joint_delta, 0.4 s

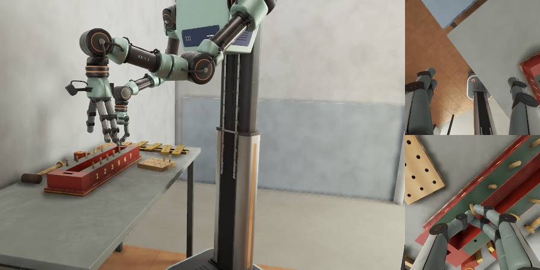R joints -29 39 105 38 -65 9, 297 -387 883, 13 8 -99, 99 -1 13, 0, tips 0 -6 145, 12 10 147, -12 2 144. L joints 38 -10 67 -8 -105 94, 600 154 1055, 0 0 -100, 0 -100 0, 126, tips 0 75 145, 12 -74 147, -12 -74 147. Torso joints 916. Base. Camera 923 969 1222, -63 -75 -20, -77 64 2

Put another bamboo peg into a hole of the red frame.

R505491488497503490500t500512494i500481491m500494497 L501500498500501500500 B500500500
